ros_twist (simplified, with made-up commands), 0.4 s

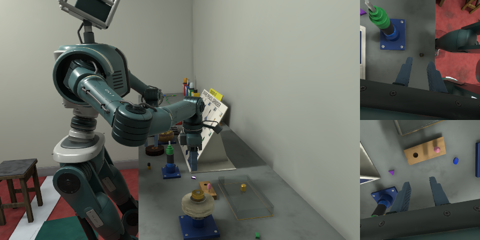R 390 -228 901, -1 0 -100, -1 -100 0, 38. L 237 -12 901, -6 -43 -90, -99 12 1, 30. Base. Camera 294 -1113 1320, 6 96 -28, 100 -7 -3

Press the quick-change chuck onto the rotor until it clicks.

right_twist: {linear: {x: 0.000, y: 0.000, z: 0.000}, angular: {x: 0.00, y: 0.00, z: 0.00}}
right_gripper: {position: 0.038}
left_twist: {linear: {x: -0.024, y: -0.018, z: -0.073}, angular: {x: -0.01, y: 0.00, z: -0.12}}
left_gripper: {position: 0.030}
cmd_vel: {linear: {x: 0.000, y: 0.000}, angular: {z: 0.000}}
